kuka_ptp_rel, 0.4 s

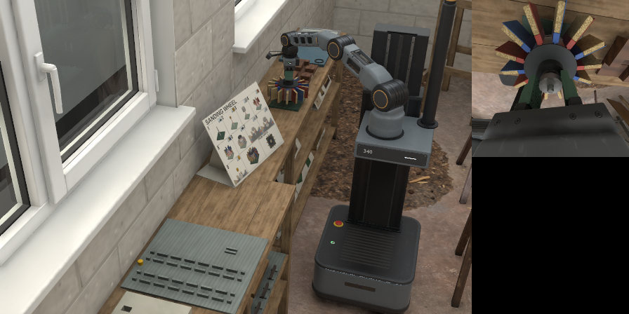R joints 126 63 45 0 73 126, -304 -510 152, 0 0 -100, -95 -31 0, 36. Torso joints 489. Base. Camera 2450 126 1437, -81 -27 -53, -31 95 0

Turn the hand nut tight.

PTP_REL {A1 -0.12, A2 0.18, A3 -0.30, A4 -0.29, A5 0.27, A6 33.57}
GRIP(26.5)
